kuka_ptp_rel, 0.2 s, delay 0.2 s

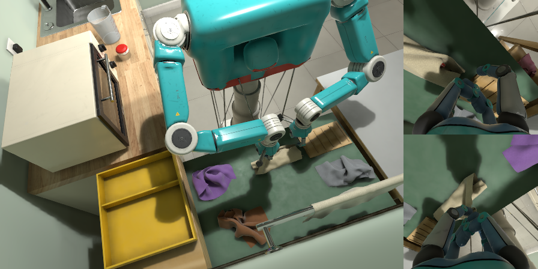R joints 65 24 -85 102 65 -79 -92, 341 -45 867, 0 0 -100, -100 -8 0, 0, tips 0 -4 121, -17 0 79, 0 9 123, 11 0 102. L joints 28 28 -64 111 36 -94 73, 284 125 793, 1 1 -100, -100 2 -1, 37, tips 0 23 119, -18 0 77, 0 -28 123, 11 0 98. Torso joints 539. Base. Camera 670 -264 1773, -48 0 -88, 25 96 -14

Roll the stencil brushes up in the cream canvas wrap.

R: PTP_REL {A1 0.51, A2 -0.61, A3 0.44, A4 -1.55, A5 0.69, A6 -0.04, A7 -1.00}
L: GRIP(37.6)
